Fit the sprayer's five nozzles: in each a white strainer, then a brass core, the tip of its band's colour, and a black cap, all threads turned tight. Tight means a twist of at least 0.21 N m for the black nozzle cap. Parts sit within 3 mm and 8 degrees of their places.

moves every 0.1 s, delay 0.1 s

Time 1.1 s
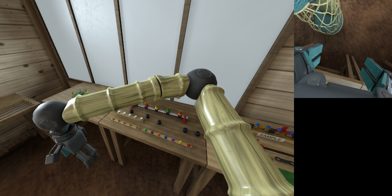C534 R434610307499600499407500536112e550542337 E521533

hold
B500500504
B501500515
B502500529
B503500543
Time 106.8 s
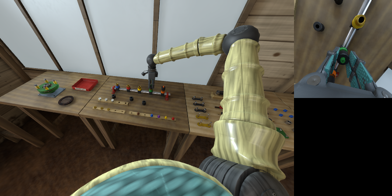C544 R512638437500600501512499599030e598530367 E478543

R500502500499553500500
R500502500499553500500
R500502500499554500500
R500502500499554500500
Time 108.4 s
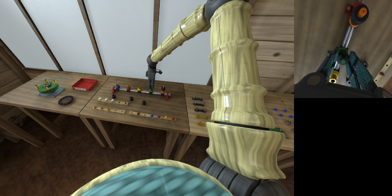C544 R513638438500600501482501402030e565502361 E478543

R500503499499477500500
R499499500500459500500
R499499500500449500500
R500500500500446500500
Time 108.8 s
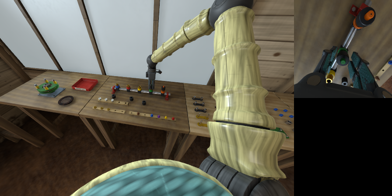C544 R512639437500600500510500401044e572506362 E478543

R500500500500446500500
R500499500501446500500
R500499499501446501500
R499499499500446501500e519517503
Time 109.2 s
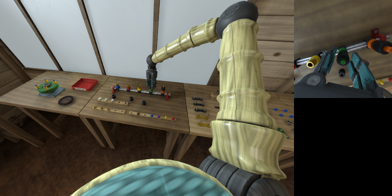C544 R513639437501600500580499440044e583515365 E478543

R500500500500446500500
R499500500500446500500
R499499500500446500500
R500500499500446500500
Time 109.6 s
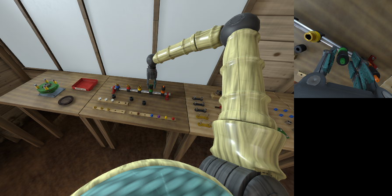C544 R512639437500600500599500517044e591523366 E478543

R500500499500446500500
R499500499500447500500
R499499500500448501500
R499500500500449501500
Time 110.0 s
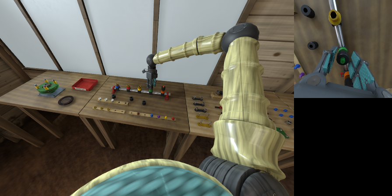C544 R512639437501600500555500584044e597530367 E478543

R500500500501449500500e507509501
R500500500501448500500
R499499499500448500500
R500499499500448500500
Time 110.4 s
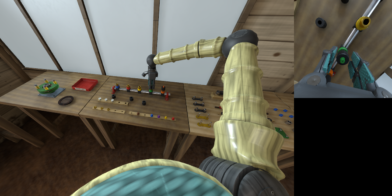C544 R512639437500600500480500598044e600535368 E478543

R500500500500448500500
R499500500500449500500
R499499500500450500500
R500500499500458500500
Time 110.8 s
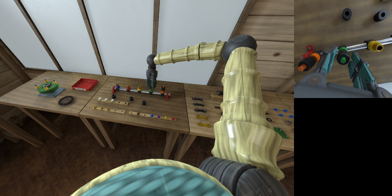C544 R512639437500600500417500555044e602540368 E478543

R500499499500468500500
R500500499500482500500
hold
hold
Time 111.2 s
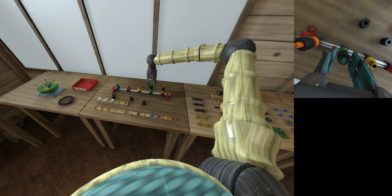C544 R513639437500600499400500510044e604542369 E478543

R499499500
hold
hold
R499500499501509500480
R499500499500521500500e496491499
